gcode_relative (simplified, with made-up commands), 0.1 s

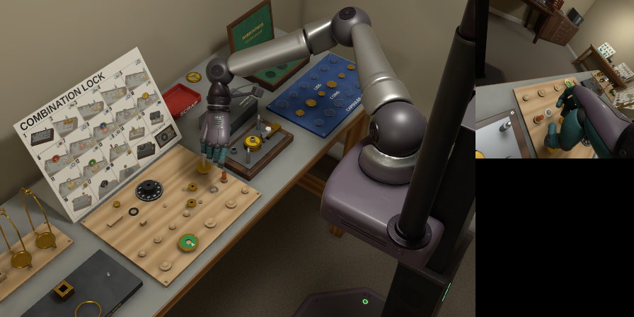R 489 68 79, 0 5 -100, -54 84 4, 20, tips 16 22 107, 17 72 108, 6 43 75, -10 40 66, -22 39 59. Base. Camera -231 985 1272, 41 -57 -71, -81 -59 0

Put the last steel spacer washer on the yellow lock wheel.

G91 G1 X-0.2 Y10.0 Z-2.2 A0.3 B-0.3 C8.3 S20.5
